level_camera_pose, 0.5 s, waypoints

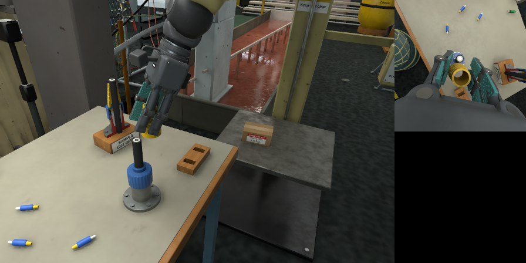R -100 286 499, -39 91 -16, -40 -1 92, 41. Camera 513, 2 53 85, 100 -4 0
R475572375461591484460499592041

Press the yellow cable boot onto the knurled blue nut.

R467574371461591484460499592032
